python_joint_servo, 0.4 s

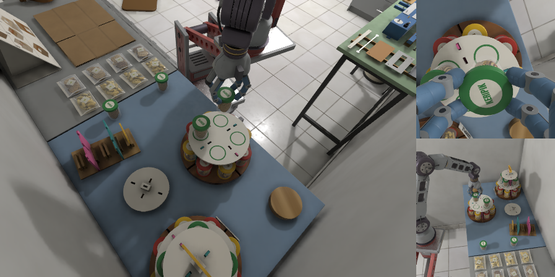R joints 46 15 110 0 54 -126, 623 -346 1044, 1 -1 -100, 17 99 0, 40, tips 19 -28 146, 18 29 146, -18 28 146, -18 -28 146. Torso joints 399. Base. Camera 970 -628 1543, -41 28 -87, 47 88 7
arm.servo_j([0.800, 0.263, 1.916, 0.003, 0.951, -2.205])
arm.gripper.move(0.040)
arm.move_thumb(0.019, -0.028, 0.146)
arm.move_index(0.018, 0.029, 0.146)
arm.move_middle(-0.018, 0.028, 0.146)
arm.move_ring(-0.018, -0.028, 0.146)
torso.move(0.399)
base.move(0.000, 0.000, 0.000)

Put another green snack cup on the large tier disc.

arm.servo_j([0.801, 0.342, 1.988, 0.004, 0.800, -2.207])
arm.gripper.move(0.025)
arm.move_thumb(0.019, -0.017, 0.144)
arm.move_index(0.018, 0.014, 0.142)
arm.move_middle(-0.018, 0.013, 0.143)
arm.move_ring(-0.018, -0.014, 0.143)
